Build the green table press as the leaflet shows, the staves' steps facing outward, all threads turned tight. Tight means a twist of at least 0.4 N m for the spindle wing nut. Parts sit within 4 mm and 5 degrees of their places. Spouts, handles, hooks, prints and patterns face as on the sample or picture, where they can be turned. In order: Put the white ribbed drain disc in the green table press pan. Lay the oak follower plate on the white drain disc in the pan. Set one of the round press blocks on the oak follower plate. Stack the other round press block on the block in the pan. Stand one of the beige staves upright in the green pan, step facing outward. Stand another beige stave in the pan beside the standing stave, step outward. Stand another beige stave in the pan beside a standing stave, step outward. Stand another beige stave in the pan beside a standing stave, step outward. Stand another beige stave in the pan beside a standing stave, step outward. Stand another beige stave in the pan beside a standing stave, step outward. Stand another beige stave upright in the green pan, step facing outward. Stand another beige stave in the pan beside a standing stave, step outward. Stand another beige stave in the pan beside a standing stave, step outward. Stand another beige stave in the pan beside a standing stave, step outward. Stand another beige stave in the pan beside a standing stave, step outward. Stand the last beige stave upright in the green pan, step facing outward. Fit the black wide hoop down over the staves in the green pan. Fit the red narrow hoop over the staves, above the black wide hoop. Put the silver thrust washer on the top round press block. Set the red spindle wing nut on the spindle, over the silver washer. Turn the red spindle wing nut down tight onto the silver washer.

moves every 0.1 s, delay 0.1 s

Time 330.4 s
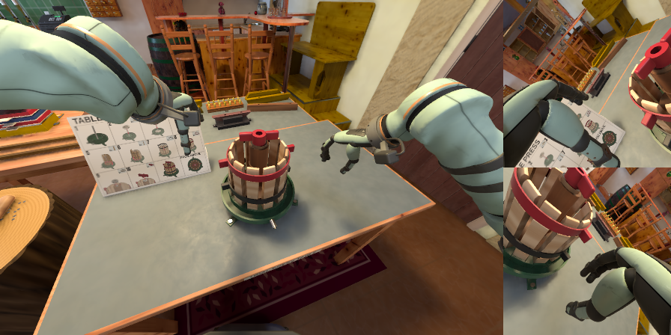C545 R551572326500600500449500586045t512511604i520569605m506569605e612568273 L467550328501598521494521402081t513511603i520413605m505410605e394502270 E500532

Rt501484499m500515500
Ri500507499
Ri500504499
hold
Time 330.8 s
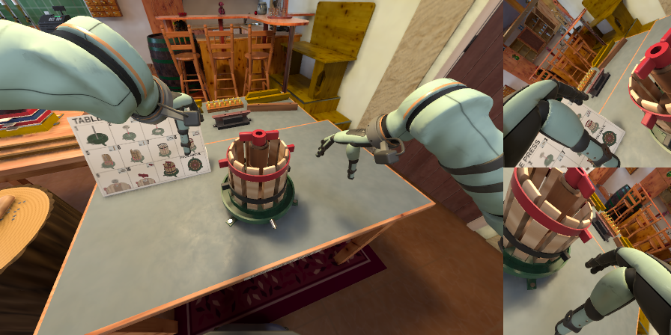C545 R551572326500600500449500586080t513491604i520587605m506588606e612568273 L467550328501598521494521402081t513511603i520413605m505410605e394502270 E500532

Ri500503499
hold
hold
hold
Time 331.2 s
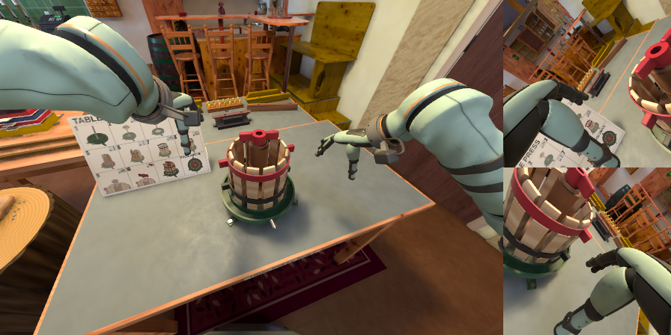C545 R551572326500600500449500586080t513489603i520589604m506589605e612568273 L467550328501598521494521402081t513511603i520413605m505410605e394502270 E500532

hold
hold
hold
hold
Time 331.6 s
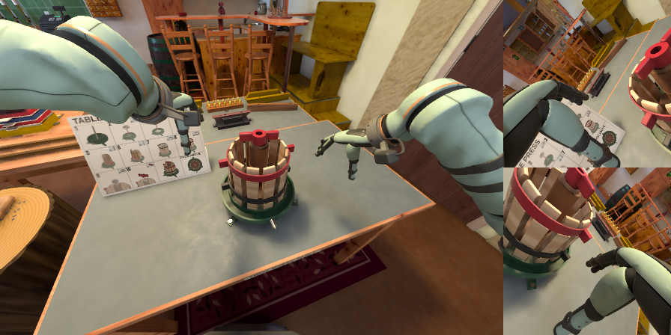C545 R551572326500600500449500586080t513489603i520589604m506589605e612568273 L467550328501598521494521402081t513511603i520413605m505410605e394502270 E500532

hold
hold
hold
hold
